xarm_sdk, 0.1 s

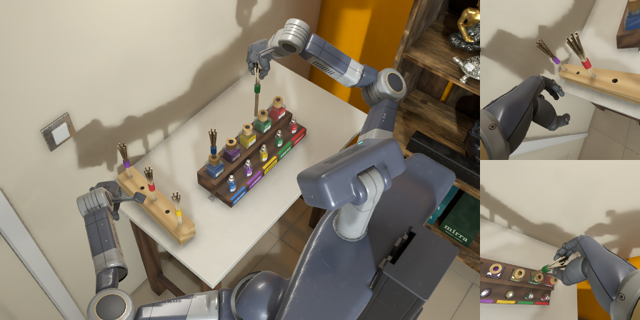R 543 -349 340, 0 0 -100, 97 -26 0, 12, tips 15 34 124, 24 61 125, 7 60 125, -10 43 55, -22 42 51. L 625 177 144, 0 0 -100, -76 65 0, 40, tips 15 -19 124, 24 -74 125, 6 -75 125, -10 -40 66, -22 -39 59. Base. Camera -114 533 1382, 38 -46 -80, -76 -65 1
right.set_servo_cartesian([543.3, -349.1, 340.2, 179.8, -0.2, 75.1])
right.set_gripper_position(102)
right.move_thumb(14.8, 34.0, 123.6)
right.move_index(23.9, 60.9, 125.0)
right.move_middle(6.6, 60.2, 124.6)
right.move_ring(-10.1, 43.4, 55.5)
right.move_little(-22.0, 41.6, 51.0)
left.set_servo_cartesian([624.9, 176.7, 144.0, -179.9, 0.0, -130.2])
left.set_gripper_position(354)
left.move_thumb(15.1, -19.4, 123.9)
left.move_index(23.8, -74.3, 125.2)
left.move_middle(5.9, -74.6, 125.0)
left.move_ring(-10.1, -40.3, 66.1)
left.move_little(-21.7, -38.7, 59.4)
base.move(0.0, 0.0, 0.0)

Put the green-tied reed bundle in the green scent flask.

right.set_servo_cartesian([542.4, -379.6, 338.0, 179.9, -0.2, 70.9])
right.set_gripper_position(0)
right.move_thumb(16.3, 48.1, 118.6)
right.move_index(22.2, 52.3, 122.1)
right.move_middle(6.4, 53.9, 122.2)
right.move_ring(-10.3, 43.7, 55.2)
right.move_little(-21.4, 41.1, 51.5)
left.set_servo_cartesian([625.1, 176.9, 143.8, -179.8, -0.1, -130.2])
left.set_gripper_position(355)
left.move_thumb(15.3, -20.3, 123.9)
left.move_index(24.0, -73.7, 125.1)
left.move_ring(-10.1, -40.6, 66.0)
left.move_little(-21.4, -38.6, 59.4)
